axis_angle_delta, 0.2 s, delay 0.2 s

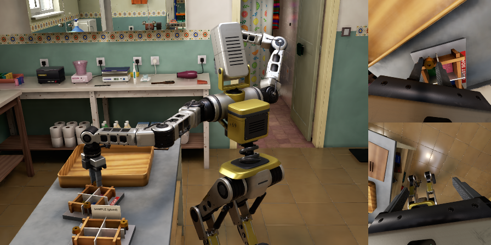R 356 -190 364, 0 0 -100, 0 -100 0, 110. L 60 700 72, 0 0 -100, -97 -23 0, 33. Base. Camera -1295 1078 831, 80 -48 -35, -52 -85 -3

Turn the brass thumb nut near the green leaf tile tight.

right position: 0.0 0.0 0.0
left position: 0.0 0.0 1.6; rotation: -0.48 -0.46 -0.75 0.3
base: 0.0 0.0 0.0
